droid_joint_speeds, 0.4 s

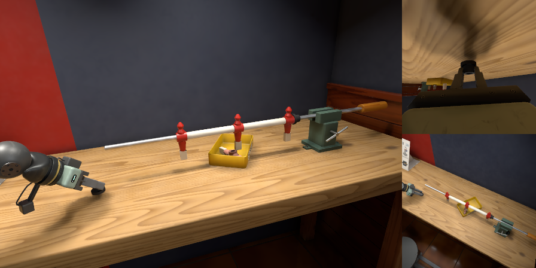R joints -69 82 -79 129 -73 -32 154, 529 -64 41, 49 -54 -68, 71 71 -5, 24. Torso joints 480. Base. Camera -100 -237 383, 92 -20 -35, -24 -97 -7

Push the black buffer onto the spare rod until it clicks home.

[-0.03, -0.04, -0.27, -0.23, -0.95, -0.18, -0.56, 1.00, -0.011, 0.000, 0.000, 0.000]
